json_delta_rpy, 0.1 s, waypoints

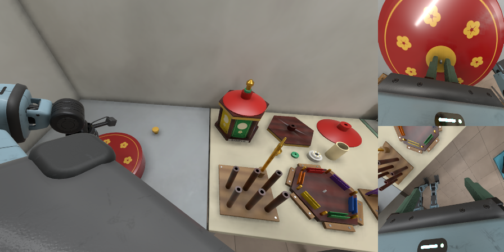R 389 -290 282, 1 1 -100, 0 -100 -1, 110. L 234 467 69, 0 0 -100, -45 -89 0, 17. Base. Head 34 46. Camera 168 45 541, 57 39 -72, 56 -83 0

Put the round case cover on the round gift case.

{"right": {"position": {"x": 0.0, "y": 0.6, "z": 0.1}, "rotation": {"roll": -0.4, "pitch": 0.4, "yaw": 0.0}}, "left": {"position": {"x": 0.2, "y": 0.0, "z": -0.5}, "rotation": {"roll": 0.1, "pitch": 0.0, "yaw": -0.6}, "grip": 0.20}, "base": {"forward": 0.1, "left": 0.1, "turn_left": 0.0}, "head": {"pan": -0.1, "tilt": 0.0}}
